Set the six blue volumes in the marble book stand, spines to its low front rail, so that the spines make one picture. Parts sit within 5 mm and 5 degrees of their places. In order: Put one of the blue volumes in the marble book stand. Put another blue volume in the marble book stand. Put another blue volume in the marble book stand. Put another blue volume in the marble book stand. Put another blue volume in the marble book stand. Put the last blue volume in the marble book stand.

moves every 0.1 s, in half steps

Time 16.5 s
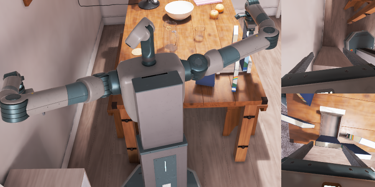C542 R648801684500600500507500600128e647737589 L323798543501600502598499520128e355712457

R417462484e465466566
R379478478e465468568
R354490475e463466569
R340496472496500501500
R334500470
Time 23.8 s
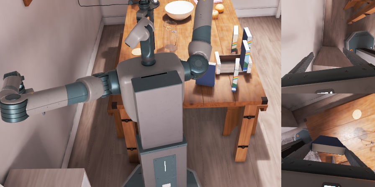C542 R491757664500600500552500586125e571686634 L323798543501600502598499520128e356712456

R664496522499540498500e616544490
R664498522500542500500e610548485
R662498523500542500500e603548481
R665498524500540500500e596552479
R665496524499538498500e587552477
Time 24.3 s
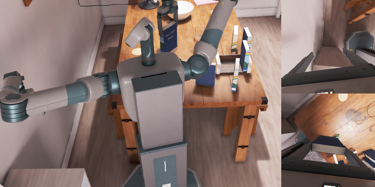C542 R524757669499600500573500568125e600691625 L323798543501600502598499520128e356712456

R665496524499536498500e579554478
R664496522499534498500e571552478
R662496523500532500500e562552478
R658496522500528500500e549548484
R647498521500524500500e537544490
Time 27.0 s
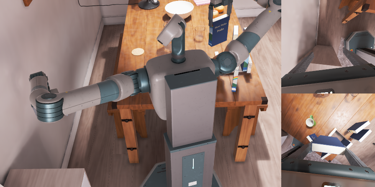C542 R602757680500600500588500548125e661705612 L359798537501600502597499523128e394712453

R498498499500500500500 B407443619
R498500499 L498506501500500500500 B502508498
L498508499
hold
R468478482
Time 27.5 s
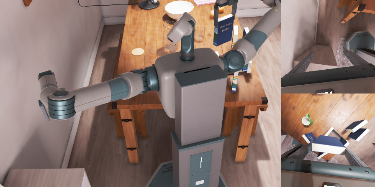C542 R605759682501600499588500548125e666705613 L362800540501600501597499523128e398713453

hold
hold
hold
hold
hold
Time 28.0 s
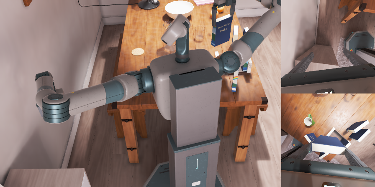C542 R605759681499600500588501548125e665707612 L363797537500600502597500524128e398712451

hold
R497496488 L500506492
hold
R506504498
L497502497500500500500
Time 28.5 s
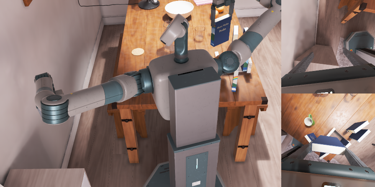C542 R604759681500600500588500548125e665707613 L363799537501600502597499524128e398712451

hold
R500492492500498500500
R517496495500486500500
R539504499500468500500
R569510501500446500500
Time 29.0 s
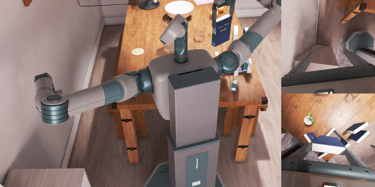C542 R605759681500600500586500552125e666708612 L363799536501600502597499524128e399712451

R590514502500428500500
R604516502500418500500
R609516502498412501500e500528515
R611516502498410501500e496522516
R609516502499414498500e493516519
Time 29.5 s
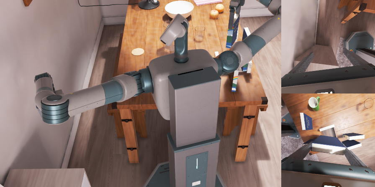C542 R626763683500600500544500590125e674718605 L363799537501600502597499524128e399712451

R592512501499426498500
R573508500499442498500
R543502498500464500500
hold
R505496495
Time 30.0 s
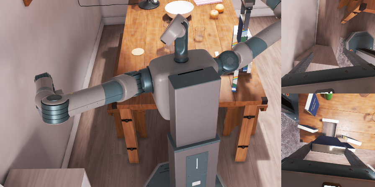C542 R640766684500600500508500600125e678723601 L363799537501600502597499524128e399712451

hold
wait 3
R498494492
R497492490
R496492487
hold
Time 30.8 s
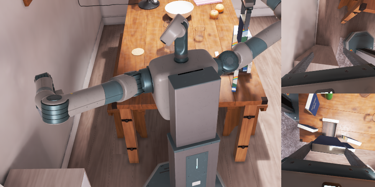C542 R640766683500600501507499600125e678723601 L363799537501600502597499524128e399712451

hold
hold
hold
R498496499498498501500
R499498502496498499500
hold
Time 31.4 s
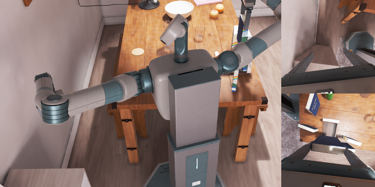C542 R640766683500600500506500600125e678723601 L363799537501600502597499524128e399712451

R499498498
hold
hold
hold
hold
R498508494
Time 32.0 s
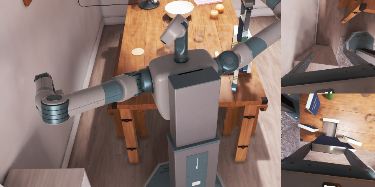C542 R640766684501600499506501600125e678723602 L363799537501600502597499524128e399712451

R498528494
R500560494
R502586493
R502606493e476516546
R502616493e474514549
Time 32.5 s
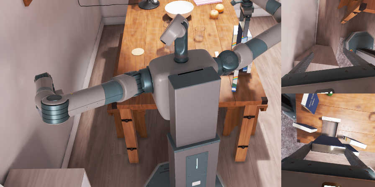C542 R641781684501600499506501600125e679728601 L363799537501600502597499524128e399712451

R502614493e471508552
R502606493
R502594493
R503584495
R505576495499500498500
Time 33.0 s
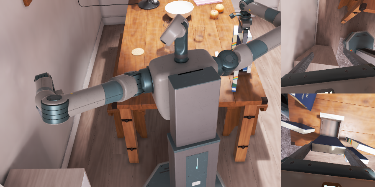C542 R641801684500600499506501600125e681734600 L363799537501600502597499524128e399712451

R505566496
R505556495
R503544495
R502534493
R502526491
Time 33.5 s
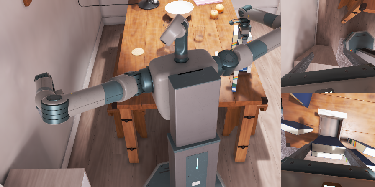C542 R642813685501600499506501600125e681736601 L363799537501600502597499524128e399712451

R502516491
R500508492
hold
hold
hold
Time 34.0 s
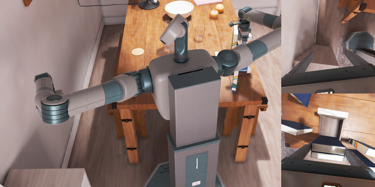C542 R642815684501600499506501600125e681737601 L363799536501600502597499524128e399712451

hold
R500502494498500501510
hold
R500494494
R500480494
